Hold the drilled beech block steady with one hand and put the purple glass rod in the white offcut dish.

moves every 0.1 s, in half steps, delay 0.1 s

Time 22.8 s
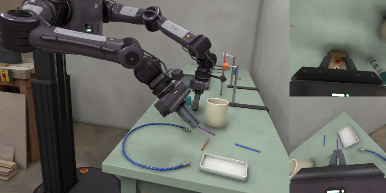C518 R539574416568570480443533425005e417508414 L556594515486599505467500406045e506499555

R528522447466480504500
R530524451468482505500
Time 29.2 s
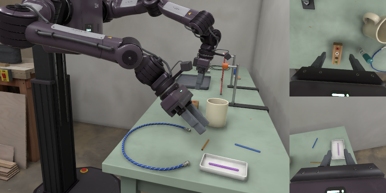C518 R540569403570565470461500408040e417505413 L558570514487599504467500406077e508482558

hold
hold
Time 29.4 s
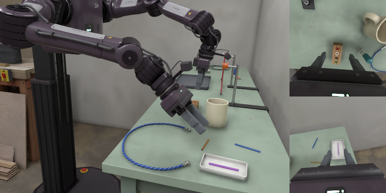C518 R540569403570565470461500408040e417505413 L558570514487599504467500406077e508482558

done
